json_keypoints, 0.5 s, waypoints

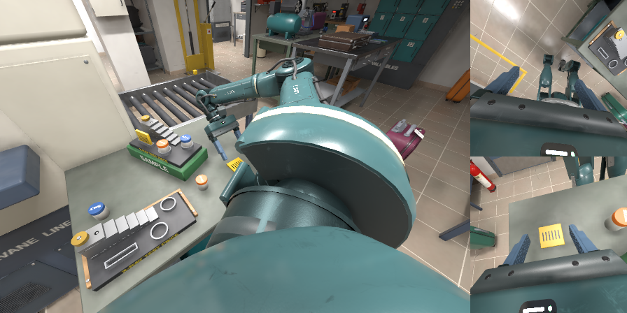R 259 -491 62, -64 31 -71, 43 90 1, 78. L 307 173 296, 0 0 -100, 0 -100 0, 110. Base. Head -65 43. Camera 64 -75 471, 30 -66 -69, -91 -42 0
{"right": {"points": [335.3, -527.7, 146.3, 237.7, -535.4, 61.3, 279.5, -446.6, 61.9]}, "left": {"points": [306.9, 173.2, 416.0, 307.2, 108.3, 296.0, 306.9, 238.3, 296.1]}, "base": [0.0, 0.0, 0.000], "head": [-1.140, 0.757]}

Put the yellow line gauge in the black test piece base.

{"right": {"points": [335.3, -528.0, 101.6, 238.0, -535.4, 16.3, 280.9, -447.1, 16.2]}, "left": {"points": [306.8, 173.3, 416.0, 307.0, 108.4, 296.0, 306.7, 238.4, 296.1]}, "base": [0.1, 0.0, 0.000]}
